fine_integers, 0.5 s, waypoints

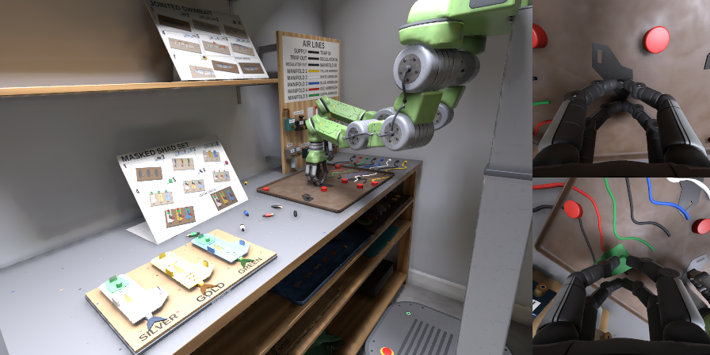R 608 -199 90, 0 0 -100, -69 72 0, 6, tips 18 -8 146, 18 14 146, -18 6 145, -18 -5 146. L 549 -32 20, 0 0 -100, 15 99 0, 6, tips 18 9 146, 18 -13 146, -18 -4 145, -18 7 146. Base. Camera -135 1043 439, 65 -70 -29, -75 -66 -6
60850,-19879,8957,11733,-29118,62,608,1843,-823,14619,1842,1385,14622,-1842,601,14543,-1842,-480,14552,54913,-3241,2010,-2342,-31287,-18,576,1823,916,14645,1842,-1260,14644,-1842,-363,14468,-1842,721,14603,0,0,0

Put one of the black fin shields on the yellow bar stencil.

61069,-17513,8915,11474,-29209,35,0,1844,244,14058,1842,-302,13871,-1842,-790,13817,-1842,974,13832,54277,-2338,5550,-2809,-31241,-44,0,1826,367,14397,1842,-260,14296,-1842,34,14324,-1842,-28,14253,-3,19,1
